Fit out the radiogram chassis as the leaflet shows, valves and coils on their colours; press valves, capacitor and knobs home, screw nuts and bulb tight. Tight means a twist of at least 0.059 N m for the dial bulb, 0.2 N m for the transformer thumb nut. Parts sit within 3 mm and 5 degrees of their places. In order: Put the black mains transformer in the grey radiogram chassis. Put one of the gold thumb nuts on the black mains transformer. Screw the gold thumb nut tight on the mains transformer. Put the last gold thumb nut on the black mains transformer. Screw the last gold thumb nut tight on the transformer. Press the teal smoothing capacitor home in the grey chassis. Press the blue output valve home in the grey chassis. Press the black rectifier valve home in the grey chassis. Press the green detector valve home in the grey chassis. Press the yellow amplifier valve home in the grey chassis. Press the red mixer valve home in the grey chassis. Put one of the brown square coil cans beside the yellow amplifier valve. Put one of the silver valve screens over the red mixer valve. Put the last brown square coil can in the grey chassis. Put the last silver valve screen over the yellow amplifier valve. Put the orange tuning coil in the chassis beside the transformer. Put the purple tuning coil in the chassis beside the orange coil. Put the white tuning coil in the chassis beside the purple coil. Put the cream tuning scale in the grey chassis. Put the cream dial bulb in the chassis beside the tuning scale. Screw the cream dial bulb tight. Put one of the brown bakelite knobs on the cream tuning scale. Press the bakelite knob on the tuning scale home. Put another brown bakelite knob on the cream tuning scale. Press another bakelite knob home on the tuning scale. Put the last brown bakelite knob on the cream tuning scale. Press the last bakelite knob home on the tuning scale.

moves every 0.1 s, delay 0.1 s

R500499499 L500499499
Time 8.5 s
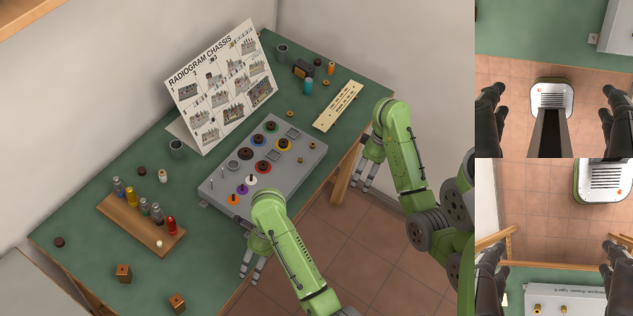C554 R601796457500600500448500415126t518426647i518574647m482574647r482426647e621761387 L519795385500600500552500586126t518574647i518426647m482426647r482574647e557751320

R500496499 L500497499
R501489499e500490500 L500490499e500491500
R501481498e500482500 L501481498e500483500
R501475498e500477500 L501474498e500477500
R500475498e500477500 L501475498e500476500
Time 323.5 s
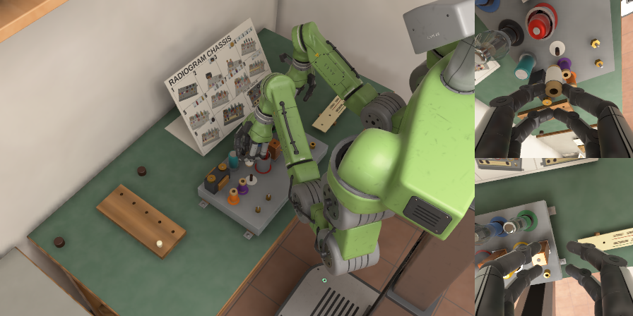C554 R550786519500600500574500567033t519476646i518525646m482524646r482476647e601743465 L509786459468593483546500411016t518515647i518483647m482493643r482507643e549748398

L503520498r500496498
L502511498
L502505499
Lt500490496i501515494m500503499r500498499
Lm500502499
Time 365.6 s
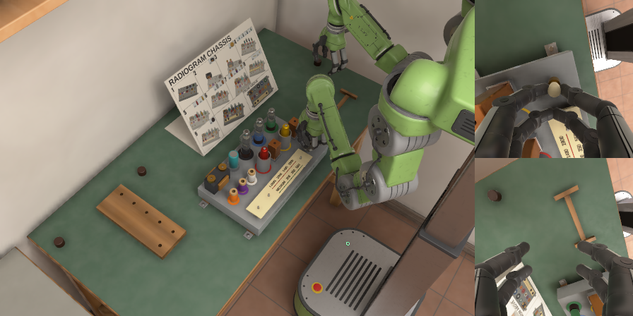C554 R580787562500600500550500414064t519460646i518540646m482540646r482460647e630744507 L561809492500600500555500417010t518513646i518487646m482495643r482504643e584769422

L498499506500543500500t500472484i500539475m500529481r500471480
L499499508501555500500t500472485i500538476m500528482r500472481
L500499508501557500500t500473485m500527482
L502499508500558500500i500537477m500527483r500473482
L503499507500558500500
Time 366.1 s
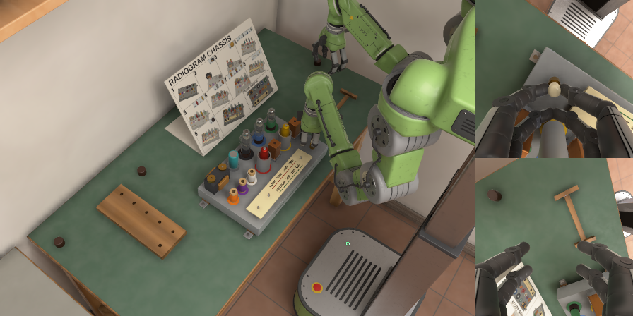C554 R580787562500600500550500414064t519460646i518540646m482540646r482460647e630744507 L560809495500600500470500404010t518513646i518487646m482495643r482504643e583767425

L505499506501558500500t500474486m500526483r500473483
L506499505501557500500
L507499504500557500500
L508499502500558500500i500536478m500526484
L509499500500557500500
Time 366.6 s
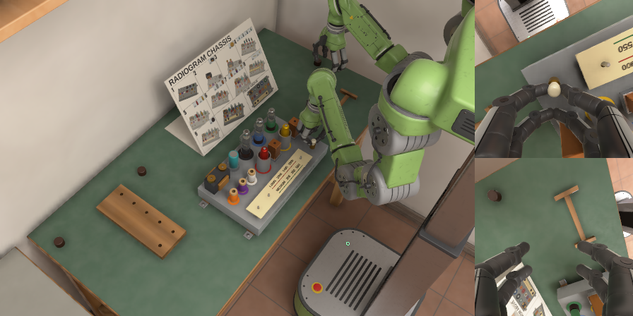C554 R580787562500600500550500414064t519460646i518540646m482540646r482460647e630744507 L563810499500600500403500475010t518513646i518487646m482495643r482504643e583765426

L509499499500558500500
L508499497500558500500
L508499495501558500500t500475487i500536479m500525484r500474484
L507499494501557500500
L505499492500558500500t500476487i500535479m500525485r500475484
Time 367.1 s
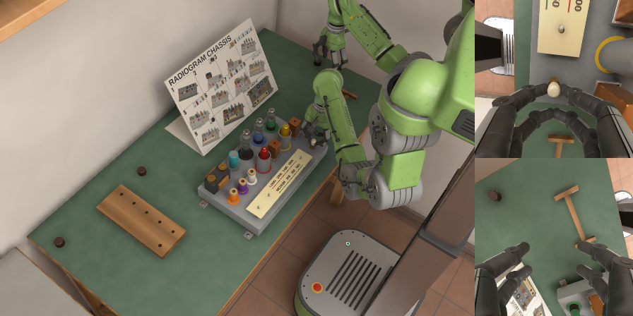C554 R580787562500600500550500414064t519460646i518540646m482540646r482460647e630744508 L568810497500600500428500569010t518513646i518487646m482495643r482504643e585762424

L504499491500557500500
L502499491500558500500m500524485
L500499491500558500500i500535480
L499499490500558500500
L497499491501558500500
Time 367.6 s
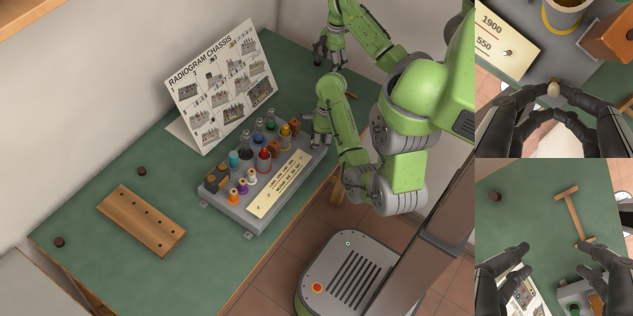C554 R580787562500600500550500414064t519460646i518540646m482540646r482460647e630744508 L569810493500600500521500598010t518513646i518487646m482495643r482504643e586759419

L495499492501556500500
L495498493500548500500
L495498495500539501500
L495498497500534500500
L495498497501533500500
